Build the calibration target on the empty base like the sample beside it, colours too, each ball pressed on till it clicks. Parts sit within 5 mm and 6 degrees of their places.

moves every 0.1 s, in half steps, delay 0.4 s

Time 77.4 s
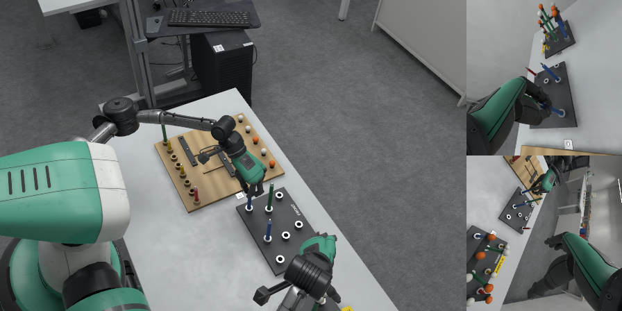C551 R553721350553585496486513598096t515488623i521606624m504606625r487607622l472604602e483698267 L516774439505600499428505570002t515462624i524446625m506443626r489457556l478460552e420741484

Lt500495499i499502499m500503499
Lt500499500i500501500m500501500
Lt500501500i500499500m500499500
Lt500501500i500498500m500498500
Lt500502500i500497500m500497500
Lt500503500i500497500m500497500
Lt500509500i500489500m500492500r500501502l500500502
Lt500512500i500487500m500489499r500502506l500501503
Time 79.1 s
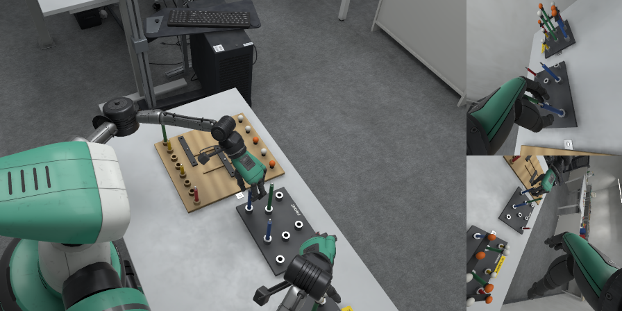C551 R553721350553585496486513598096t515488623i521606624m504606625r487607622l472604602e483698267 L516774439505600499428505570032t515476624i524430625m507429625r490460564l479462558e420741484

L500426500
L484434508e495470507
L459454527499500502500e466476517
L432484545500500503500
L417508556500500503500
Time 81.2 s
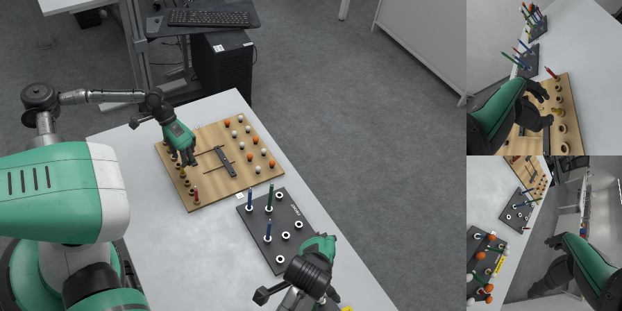C551 R553721350553585496486513598096t515488623i521606624m504606625r487607622l472604602e483698267 L461780474501600500429500570032t515477624i524430625m507429625r490459566l479461560e364728485

L501536498
L498546499t500495500i500506500m500505500
L498542499t500495500i500506500m500505500
L500526500t500496500i500506500m500505500
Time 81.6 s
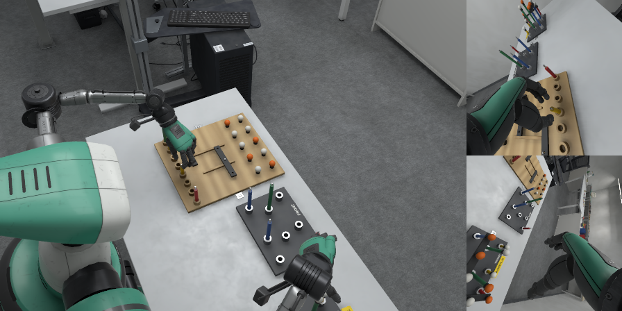C551 R553721350553585496486513598096t515488623i521606624m504606625r487607622l472604602e483698267 L462781474500600501429500570032t515477624i524430625m507429625r490459566l479461560e364728485

Lt500496500i500506500m500505500
Lt500495500i499506500m500505500
Lt500495500i499506500m500505500
Lt500495500i500506500m500505500
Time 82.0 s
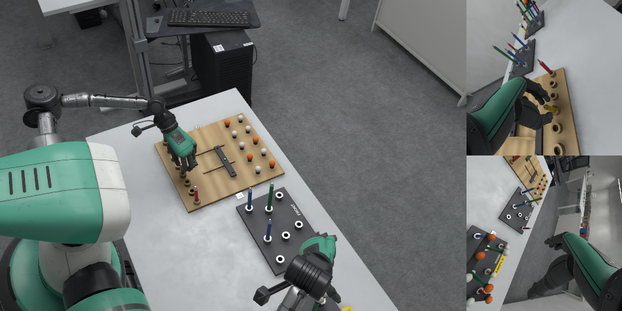C551 R553721350553585496486513598096t515488623i521606624m504606625r487607622l472604602e483698267 L462788474500600501429500570020t515471624i524437626m507435625r490459566l479461560e364729486

Li500506500m500505500
Lt500497499i500502499m500501499
Lt501492497i499503498m499502498r500500499l500500498
Lt501487495i498504497m499504497r500500497
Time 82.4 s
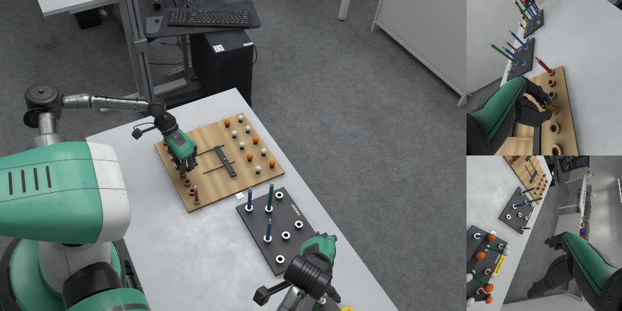C551 R553721350553585496486513598096t515488623i521606624m504606625r487607622l472604602e483698267 L462790474500600501429500570008t515465625i524444626m507442625r490459566l479461560e365729486

Lt502489496i499501498l501500497
Lt501493498r500500497
L498498499r500500497l501500497
L498494499
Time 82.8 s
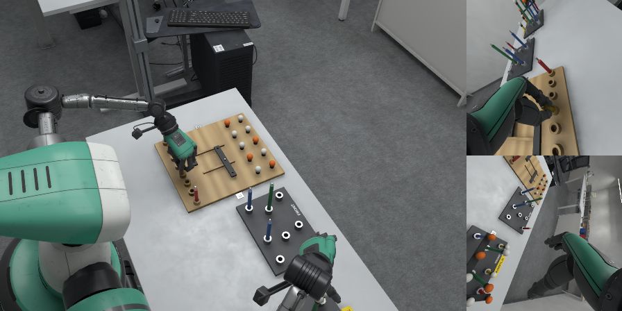C551 R553721350553585496486513598096t515488623i521606624m504606625r487607622l472604602e483698267 L462790474500600501429500570004t515465625i524449626m507443625r490459566l479461559e365729486

L500486500r500500497l500500498
L500468500r500499497l500500498
L500448500t500493498l500500498
L503424500m500506498r500499497l500499498
